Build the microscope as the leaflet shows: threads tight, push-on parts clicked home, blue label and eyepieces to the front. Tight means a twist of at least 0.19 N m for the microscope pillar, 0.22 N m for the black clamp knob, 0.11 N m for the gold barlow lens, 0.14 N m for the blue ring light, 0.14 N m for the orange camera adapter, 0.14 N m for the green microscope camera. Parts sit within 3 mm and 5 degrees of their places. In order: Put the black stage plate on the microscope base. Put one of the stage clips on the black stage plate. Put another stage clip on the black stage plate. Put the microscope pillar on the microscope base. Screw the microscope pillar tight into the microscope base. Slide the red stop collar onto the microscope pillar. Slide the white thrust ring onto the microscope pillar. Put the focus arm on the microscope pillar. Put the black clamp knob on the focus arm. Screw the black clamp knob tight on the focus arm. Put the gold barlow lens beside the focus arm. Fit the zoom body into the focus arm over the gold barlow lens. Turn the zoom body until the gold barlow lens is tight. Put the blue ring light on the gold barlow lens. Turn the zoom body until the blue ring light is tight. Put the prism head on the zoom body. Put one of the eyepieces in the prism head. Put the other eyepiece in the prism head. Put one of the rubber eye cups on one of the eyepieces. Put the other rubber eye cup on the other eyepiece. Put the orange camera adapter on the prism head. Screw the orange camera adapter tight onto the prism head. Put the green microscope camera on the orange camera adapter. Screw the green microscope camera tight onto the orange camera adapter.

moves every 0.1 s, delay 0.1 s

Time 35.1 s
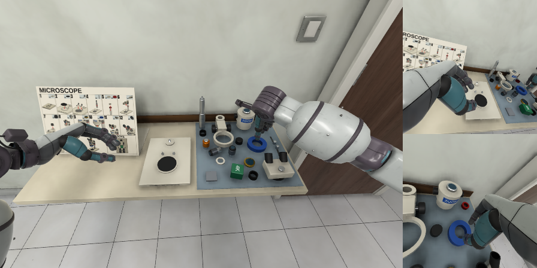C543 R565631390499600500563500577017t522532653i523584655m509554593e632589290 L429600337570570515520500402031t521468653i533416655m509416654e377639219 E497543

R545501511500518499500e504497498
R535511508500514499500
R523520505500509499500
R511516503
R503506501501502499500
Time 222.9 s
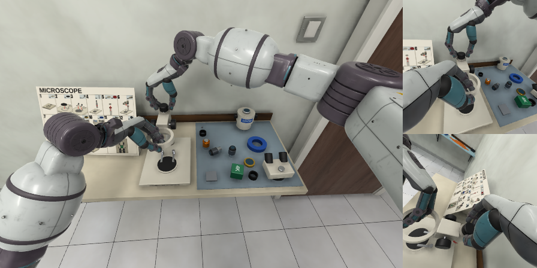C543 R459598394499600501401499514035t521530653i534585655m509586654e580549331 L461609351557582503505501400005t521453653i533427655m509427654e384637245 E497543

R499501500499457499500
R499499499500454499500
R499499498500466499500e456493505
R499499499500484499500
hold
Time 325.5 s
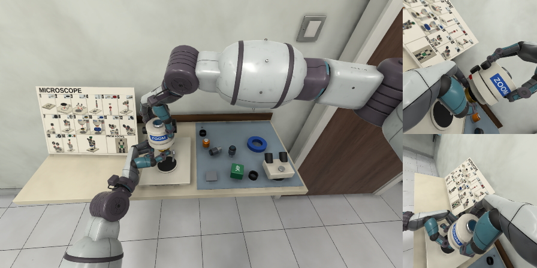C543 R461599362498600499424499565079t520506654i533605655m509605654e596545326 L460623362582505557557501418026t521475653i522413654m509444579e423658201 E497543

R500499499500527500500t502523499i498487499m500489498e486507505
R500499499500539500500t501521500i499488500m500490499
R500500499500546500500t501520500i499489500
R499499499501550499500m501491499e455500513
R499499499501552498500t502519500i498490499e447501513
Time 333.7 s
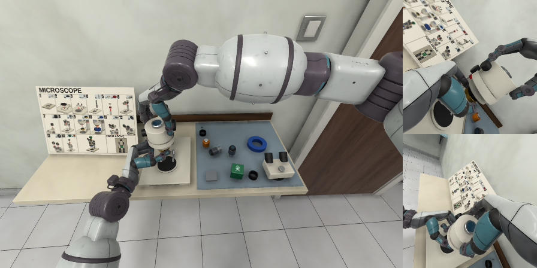C543 R460597362500600499424500565080t520506653i535607655m509605654e594542327 L460623362582505557557501418025t521474653i522413655m509444579e419657201 E497543

R499500499501545500500
R499500499500548499500e460495512
R499501499500549499500t505521499i498490499
R499501499500550498500e445494512
R499500498500550498500e443471509 Le500501500
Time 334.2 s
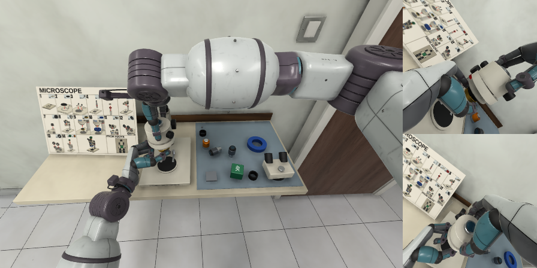C543 R461597362498600499497500600080t521506653i534607655m509605654e578541331 L460623362582505557557501418025t521474653i522413655m509444579e419657201 E497543

R498499499500550498500e442447504
R498498500500546498500e444440499
R500500500500530498500e461458496
R500499501500512499500e483479497
hold
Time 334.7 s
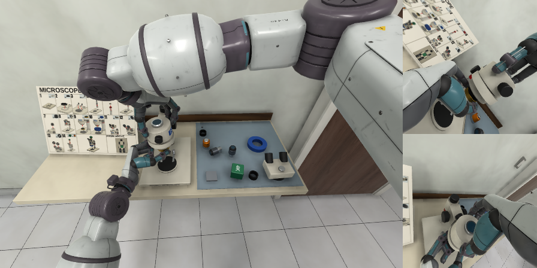C543 R461597361500600501570500572080t520506653i534606654m508605654e554520333 L460623362582504557557501418025t522474653i522413655m509444579e420657201 E497543

hold
hold
hold
R500499501499500500500t502511500i499495500m500495499
R500498501499498500500t499500500i500499500m500499500
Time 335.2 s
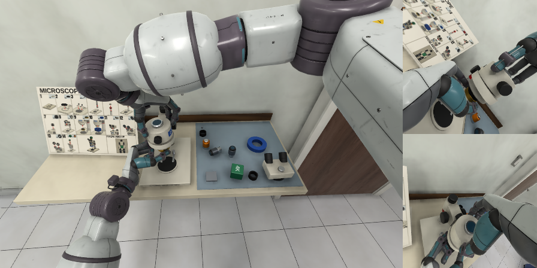C543 R461598361500600501571499570080t521506653i534606654m508605654e552519333 L460624362582505557557501418025t522474653i522413655m509444579e419657201 E497543

R500497501499496500500i500501500m500501500
R500495500500493500500t500499500e505492498
R500494500500488500500i500502500m500501500 Le500502500
R500493499500482500500m500501500
R500491501500470501500t500496500i500505500m500505500
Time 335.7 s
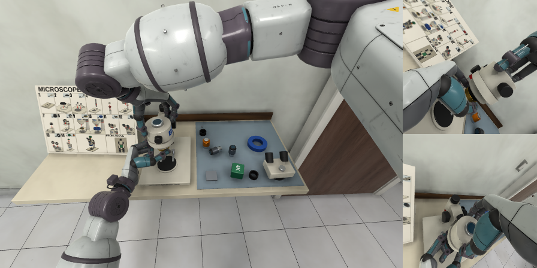C543 R461595361501600500563500578084t521503653i534608654m508607654e554515332 L460622362582505557557501418025t521474653i523413655m509444579e420657201 E497543

R501496500499458500500t500493500i500509500m501511500
R501495501499452500500t500495500m501510500e550497493
R501498500500450501500t500499500m501505500e552501491
R501500499500450501500t500502500
R501501499499451501500e548511490
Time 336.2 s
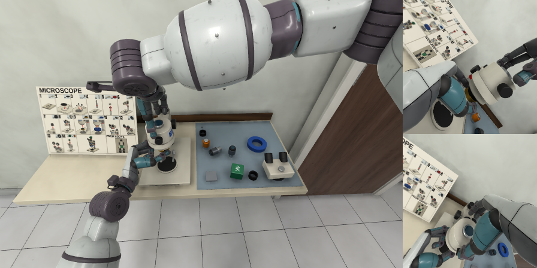C543 R460593362502600500492500600100t521497653i534617654m509618654e575513329 L460623362582505557557501418025t521474653i523413655m509444579e419657201 E497543

R501500501499456502500e537505490
R500500501499461502500e527499491
R500500500499464502500
R500501500499467501500 Lt503482496
R501500501499469501500
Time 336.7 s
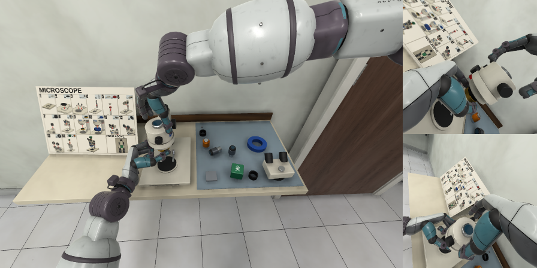C543 R460593361501600501423501564098t521499653i534617654m509618654e592514325 L460623362582505557557501418025t521474653i523413655m509444579e419657201 E497543

R500501500498469501500e505520502
R500501500498469501500e502534505
R500501499499469501500e499550507
R501503499499469500500
R500501500499466500500
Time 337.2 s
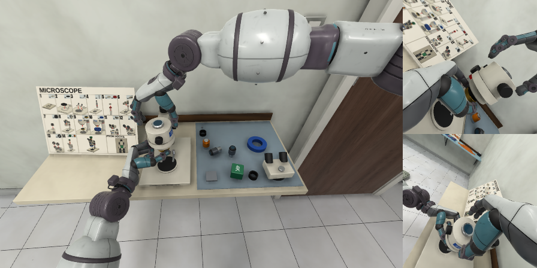C543 R460593361500600501401500512098t521499653i534617654m509618654e594530326 L460623362582505557557501418025t521474653i523413655m509444579e419657201 E497543

R499500499498461499500
R499506498498457499500
R499514499499454499500e457522511
R499515499499463499500e461513509
R499507499499481499500
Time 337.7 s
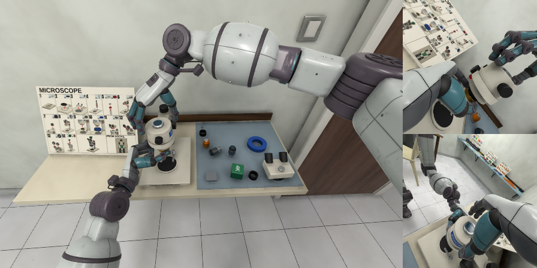C543 R461595361499600501419500442098t521499653i534617654m509618654e579545331 L460623362582505557557501418025t521474653i523413655m509444579e419657201 E497543

R500502499
hold
hold
hold
R499501498
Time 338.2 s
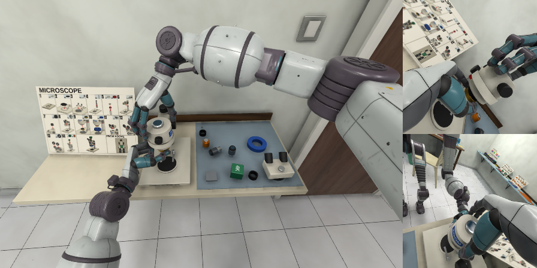C543 R460597361500600500430500429098t521499653i534617654m509618654e574546332 L460623362582505557557501418025t521474653i523413655m509444579e419657201 E497543

hold
R500500498
hold
hold
hold
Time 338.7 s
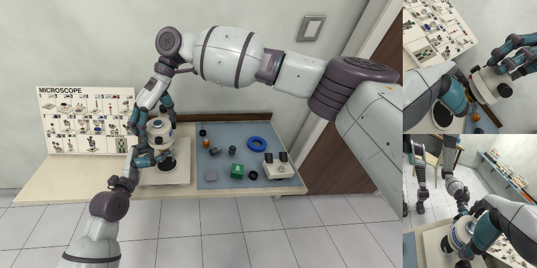C543 R460597361500600500429500429098t521499653i534617654m509618654e574546332 L460623362582505557557501418025t521474653i523413655m509444579e419657201 E497543

Rt500505500i500494500m500496500 Lt504482496
Rt500507500i500493500m500495500
Rt500506500i500493500m500495500
Rt500506500i500493500m500495500
Rt500501500i500493500m500495500
Ri500493500m500495500
Ri500499500m500495500
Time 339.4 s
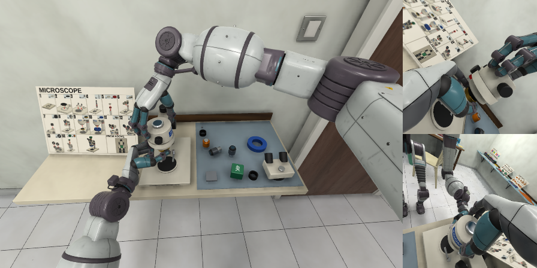C543 R460597361500600500429500429083t521505653i534607654m509610654e574546332 L460623362582505557557501418025t521474653i523413655m509444579e419657201 E497543

Rm500495500
R500500500500503500500t500506500i499497500m500499500
R500500500500508500500t500513501i499492501m500496500
R500500501500520500500t501520500i499489500m499493499
R501500501500536500500t502522500i499488500m499491499e535490492
R501500501500543501500 L501499500
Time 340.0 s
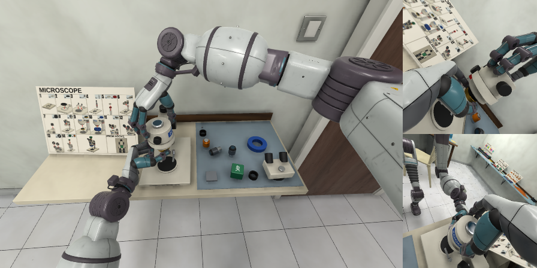C543 R460597361501600500420500440080t520506653i534606655m509607654e578546331 L460623362582505557557501418025t522474653i523413655m509444579e419657201 E497543

R502500501501541501500m500491499e536479489
R501500501501538501500
R500500501501536501500
R501500500501534501500e514470493
R501500500501533500500
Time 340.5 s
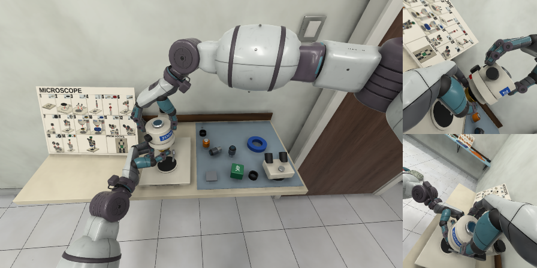C543 R460597361500600499400500510080t521506653i534606655m509607654e593535327 L460623362582505557557501418025t522474653i522413655m509444579e419657201 E497543

R500500500501533500500e504495498
R500500500501534500500e501513501
R501500500501535500500
R500500500501537499500
R499500500501541499500
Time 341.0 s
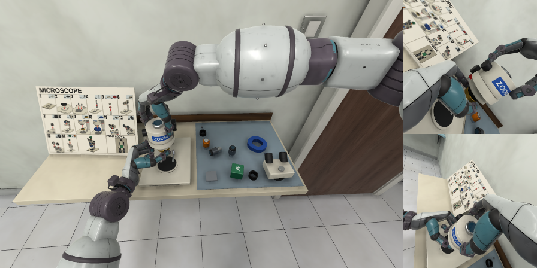C543 R460597361499600499425500566080t520506653i534606655m509607654e594532326 L460623362582505557557501418025t522474653i522413655m509444579e419657201 E497543

R499500499501545499500
R500500499500548499500e456494512
R500500499500550498500
R499500498500551498500e446496511
R499500498500551498500e442486508
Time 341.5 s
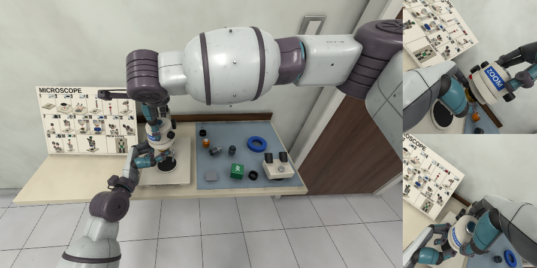C543 R461597361498600500500500600080t521506653i534606655m509607654e577531331 L460623362582505557557501418025t522474653i522413655m509444579e419657201 E497543

R499499498499550498500e441468503
R499499498499544498500t504520499e446459498 Le501501501
R499498499500527498500e464467496
Re484481497 Le501501500
hold
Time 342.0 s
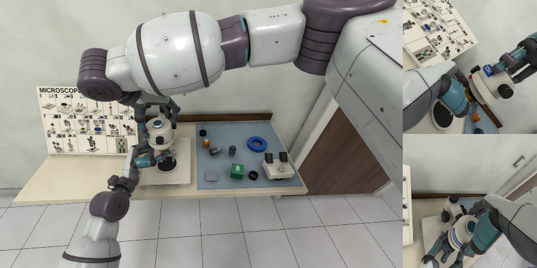C543 R461598361500600501570500571079t520507653i535606655m509607654e553518332 L460624362582504557557501418025t522474653i523413655m509444579e419657201 E497543

hold
hold
R499499500
hold
R500499500t502518500i498489500m500493500
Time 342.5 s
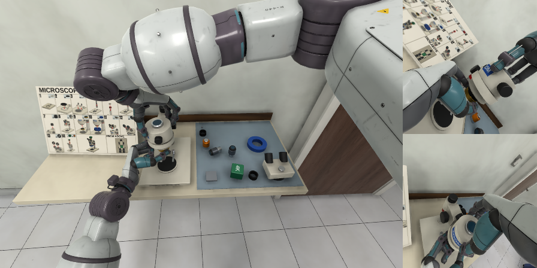C543 R461597361501600501571499570079t522506653i535606655m508607654e551515332 L460623362582505557557501418025t522474653i523413655m509444579e419657201 E497543

Rt501508500i499495500m500497500
R500498500499499501500t500499500i501500500m501500500
R500496500499497501500i500501500m500501500
R500495500500494500500
R500495500500489500500t499500500i500501500m500501500
R500495499500484500500t500499500i500502500m500502500e514492498
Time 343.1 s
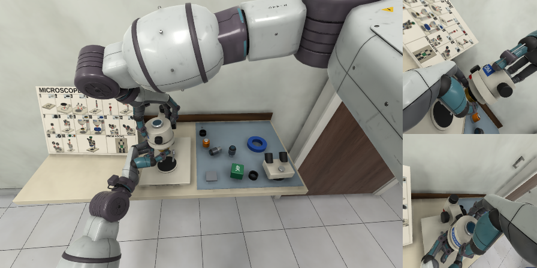C543 R460596361500600500568500573083t522504653i535608655m508608654e552515332 L460623362582505557557501418025t522474653i523413655m509444579e419657201 E497543

R501493500500473500500t500495500i500507500m500506500e526488496
R501492501500460501500t500492500i499509500m500509500e540489494
R501495500499452501500t500495500m501506500e551496493
R501497501500449501500t500499500e553502492
R501500501500450501500
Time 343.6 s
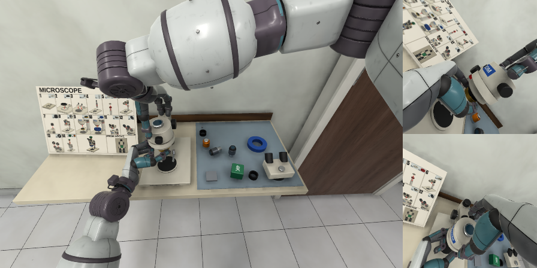C543 R460593361501600500515500599099t522497653i534617655m509617655e568510329 L460623362582505557557501418025t522474653i523413655m509444579e419657201 E497543

R501500500499451501500e550510490
R501500500499455501500t500501500e539505490 Le501501500
R501499500499460502500e528500491
R500498501499464502500
R500501501499467502500e515510497
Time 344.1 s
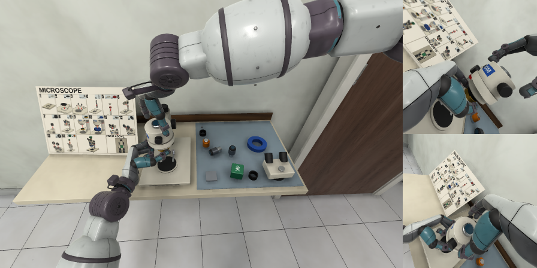C543 R460593361502600500435501576098t522498653i534617655m509617654e589512325 L460623362582505557557501418025t522474653i523413655m509444579e419657201 E497543

R501501501499469501500
R501500500499470501500
R500501499499470501500e506541505
R499501500498468501500e502560508
R500502500498467500500e493569509
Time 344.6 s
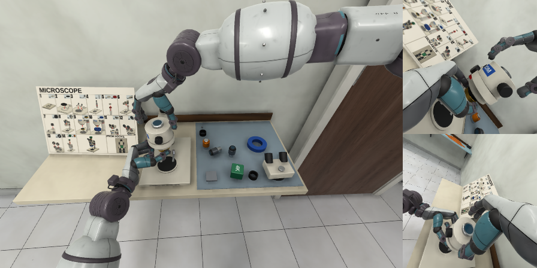C543 R460592361500600502404500526098t522498653i534617655m509617654e594522325 L460623362582505557557501418025t522474653i523413655m509444579e419657201 E497543

R500502500498465500500e480571509
R500502499499460499500e467569508
R500503499499455499500
R500511499498452499500
R499514499499455499500
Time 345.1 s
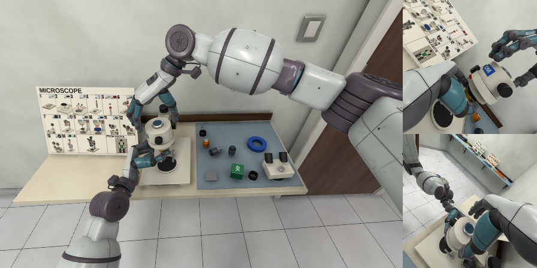C543 R460593361499600501410500457098t522498653i534617655m509617654e582555330 L460623362582505557557501418025t522474653i523413655m509444579e419657201 E497543

R499512498499472499500
R499503499499490498500
hold
hold
hold
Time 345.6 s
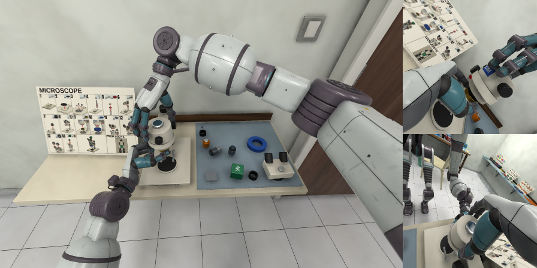C543 R460597361500600500436500423098t522498653i534617655m509617654e569558332 L460623362582505557557501418025t522474653i523413655m509444579e419657201 E497543

R500500500500500500500t500501500
R501500500t500505500i500497500m500496500
Rt500506500i500496500m500495500
Rt499506500i500496500m500495500
Rt499506500i500496500m500495500
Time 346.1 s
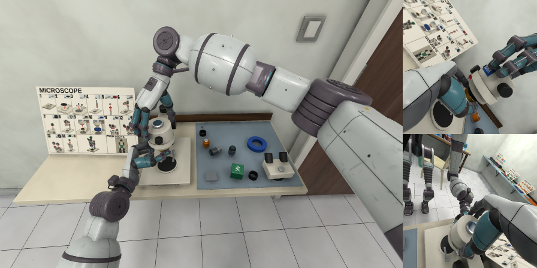C543 R460597361500600500436500423091t522503653i534615655m509614654e569558332 L460623362582505557557501418025t522474653i523413655m509444579e419657201 E497543

Rt500505500i500496500m500495500
Rt500500501i500496500m500495500
Rt500499500i500495500m499500500
Ri500495500
R500500500500504500500t500499500i500495500m500501500
R500500500500509500500t500505501i499499500m500497500
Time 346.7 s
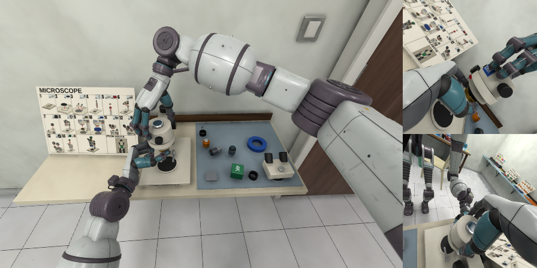C543 R460597361500600500436500423084t521504653i534608655m509609655e569558332 L460623362582505557557501418025t522474653i523413655m509444579e419657201 E497543

R500500500500523500500t500513500i499496500m500493499
R500500501500539500500t501519500i499492500m500490499e539499492
R501500501501546501500t502519500i499491500e547490490
R501500500501545501500t502519500i499489500m500490499e543483490 Lt502482497i502520495
R501500500501542501500t502519499
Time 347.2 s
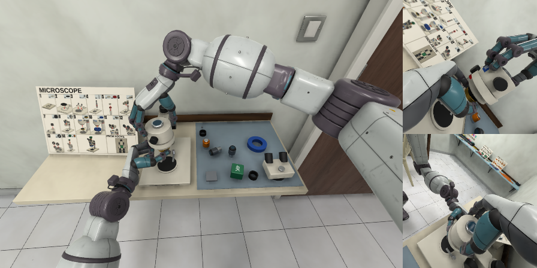C543 R460597361501600500407501464080t521507654i534607655m509608654e583556329 L460623362582505557557501418025t522474653i523413655m509444579e419657201 E497543

R501500500501538501500
R501500500501536501500e519480495
R501500500501536501500e513474497
R501500500501536500500
R500500500501536500500 L500499500
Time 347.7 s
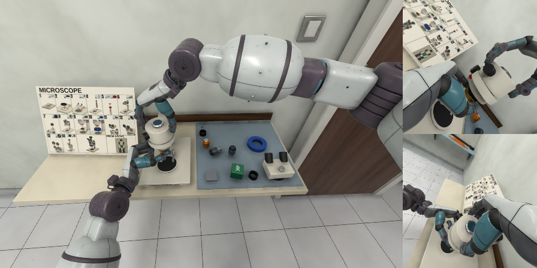C543 R460597361500600500406500535080t521507653i534607655m509607654e595546326 L460623362582505557557501418025t522475653i522414655m509444579e419657201 E497543

R500500500501537500500
R500500499500540499500e482492507
R500500499500543499500
R500500499501546499500e465494511
R500500499500550498500
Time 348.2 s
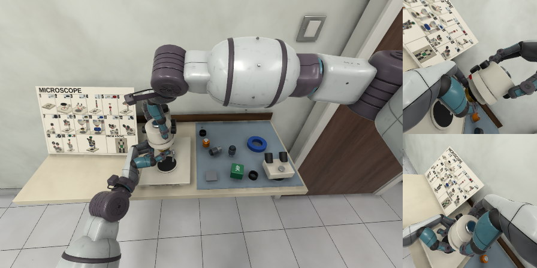C543 R460597361499600499453500588079t521507653i534607655m508607654e590542328 L460623362582505557557501418025t522475653i522414655m509444579e419657201 E497543

R499500498500552498500e446498513
R498500497500553498500e441488512
R498499497500552498500e441463508
R499499498499551498500e443444502
R500497499499537498500e458451498
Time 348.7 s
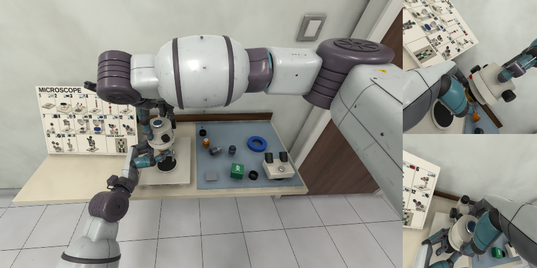C543 R460597361498600501544500590079t518507653i535607655m509607654e564535334 L460623361582505557557501418025t522475653i522414655m509444579e419657201 E497543

R500498499499517498500e477473498 Le501500500
R500499500499505499500
hold
R500498500
Rt504519500
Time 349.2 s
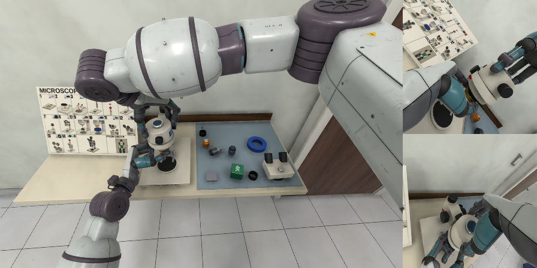C543 R460598361500600501572500570079t520507653i535607655m508607654e552523333 L460623362582505557557501418025t522475653i522414655m509444579e419657201 E497543

hold
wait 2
R500497500
hold
Lt500481496
hold
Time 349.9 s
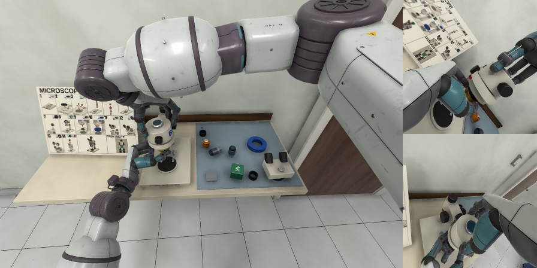C543 R461598361500600500572500570079t523507654i535607655m508606654e553523333 L460623362582505557557501418025t523475653i522414655m509444579e419657201 E497543

Rt501519499i497489499
Rt500512500i498493500m501494500e500493500
R500496499500499500500t500503500i500498500m500499500
R500495499500497500500t501500500i501500500m500501500e501487498
R500494500500495500500t500499500i500501500e502482497 Le500500500
R500495500500493500500i500501500m500501500e505481496
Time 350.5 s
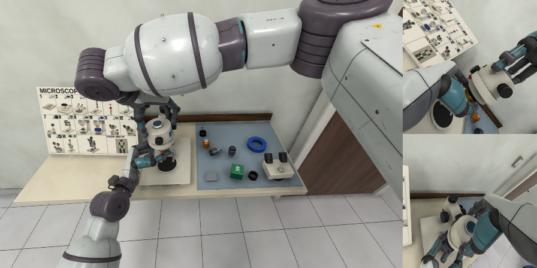C543 R461597361500600501569499572082t523505653i535608655m508608655e552521333 L460624362582505557557501418025t521475653i522414655m509444579e419658201 E497543

R501497499499488500500t500499500i500502500e511489497
R500492501500479500500t500497500i500504500m500503500 Le500498500
R500493501500466500500t500493500i500508500m501509500
R500493500499455501500t499494500i499507500m501508500e548503496
R502498500499451501500t499498500e556512495
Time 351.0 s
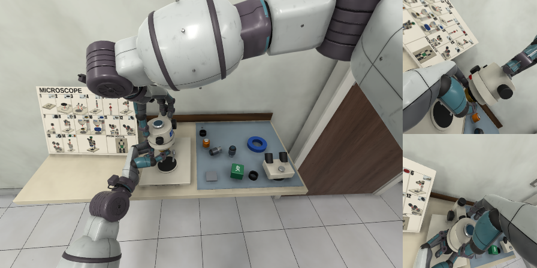C543 R460593361501600500534499594095t522499653i535615655m508615655e560511331 L460623362582504557557501418025t521474653i522413655m509444579e419657201 E497543

R502500501500451501500
R501500500500451501500e551509490
R500501500499453501500 Le500500500
R500500500499457501500
R501500501499461502500
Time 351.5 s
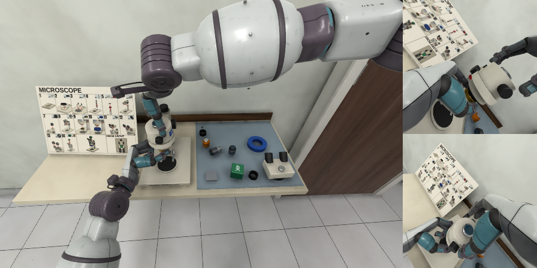C543 R460592361502600500447501585098t522499653i534617655m509617655e585515327 L460623362582505557557501418025t521474653i522413655m509444579e419658201 E497543

R501502500499464502500e521513495
R500501500499466502500
R499500500499468501500
R500502500498469501500
R500501500498469501500e499536505
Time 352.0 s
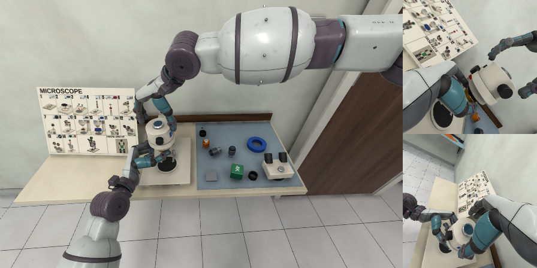C543 R460593361501600501407500536098t522499653i534617655m509617655e594522325 L460624362582505557557501418025t521474653i522413655m509444579e419657201 E497543

R500501500498468500500e494554507
R500502499499466500500e485565508
R500501500499461500500e472569508
R500503499498457499500e459554509
R500510499498454499500
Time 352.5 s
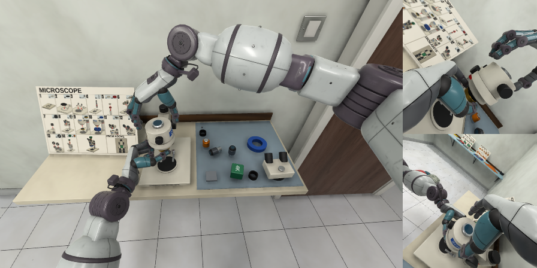C543 R460592361499600501404500471098t522499653i534617655m509617655e588549328 L460623362582505557557501418025t521474653i522413655m509444579e419657201 E497543

R499515499499454499500
R499513499499469499500
R499505499499487498500
hold
hold
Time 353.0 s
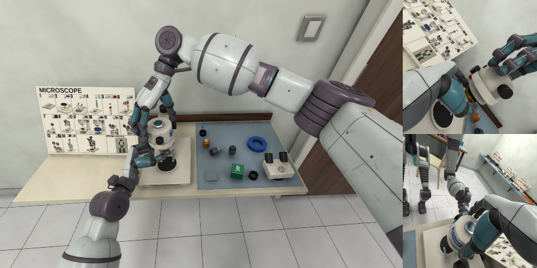C543 R460596361500600500433500426098t522499653i534617655m509617655e571559332 L460623362582505557557501418025t521474653i522413655m509444579e419657201 E497543

hold
R499501500500500500500
Ri500499500m500499500
Rt500504500i500496500m500495500
Ri500495500
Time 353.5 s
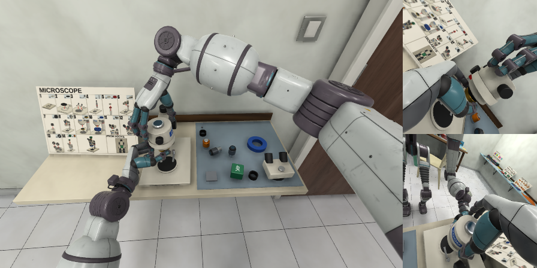C543 R460597361500600500433500426097t522499653i534617655m509617655e570559332 L460623362582505557557501418025t521474653i522413655m509444579e419657201 E497543

Rt500504500i500495500m500495500
Rt499504500i500495500m500495500
Ri500495500m500495500
Rt499500500i500495500m500495500
Rt500498500i500495500m500495500
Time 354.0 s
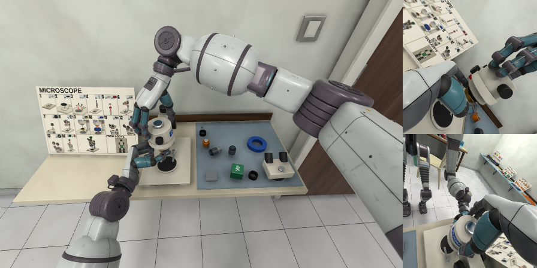C543 R460597361500600500433500426084t521504653i534608655m509609655e570559332 L460623362582505557557501418025t521474653i522413655m509444579e419657201 E497543

Rt500503500i500499500m500499500
Rt500512500i499497500m500497499
R501500500t501520500i499494500m500494499
Rt501520500i499492500m500492499
Rt501520500i499489500m500489499
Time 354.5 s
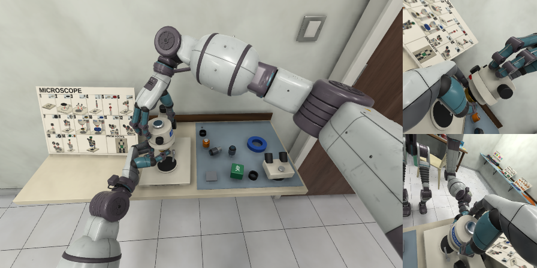C543 R460597361500600500433500426080t521506653i534607655m509608654e570559332 L460623362582505557557501418025t521474653i522413655m509444579e419657201 E497543

R500499499500505500500
R500500500500513500500e514498498
R500500500500527500500i499491500
R501500501501541500500
R501500501501545501500e544488490
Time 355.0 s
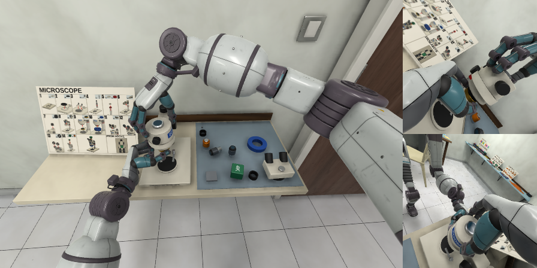C543 R460597361501600500414501448080t520506654i534606655m509607655e576558331 L460623362582505557557501418025t521474653i522413655m509444579e419657201 E497543

R501500500501543501500e539479491
R500500500500540501500
R500500500500538501500t503520500m500490499e524482493
R501500500501537501500e515475496 Lt503482497i503519495
R501500500501536500500
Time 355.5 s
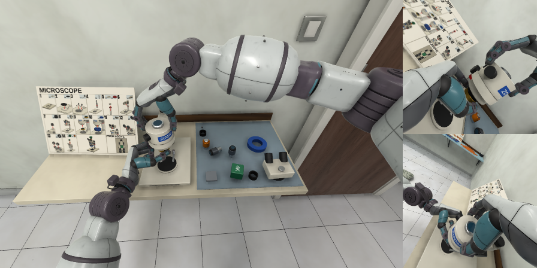C543 R460597361500600499402500521080t520506654i534606655m509607655e593550327 L460623362582505556557501418025t521474653i522413655m509444579e419657201 E497543

R500500500501536500500
R500500500501536500500e493489503
R500500499501538499500t504520500
R499500499501542499500
R499500499501545499500e467494511
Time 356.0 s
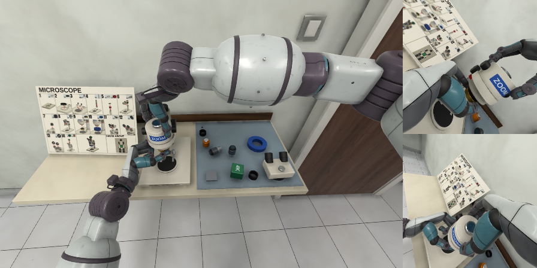C543 R460596361499600499438500579080t521506654i534606655m509607655e594542327 L460623362582505557557501418025t522475653i522414655m509444579e419657201 E497543

R499500499500548499500
R499500498500551499500e449496513
R499500498500552498500
R498500498500552498500e441479509
R498500498500552498500e442451505 Lt501480496
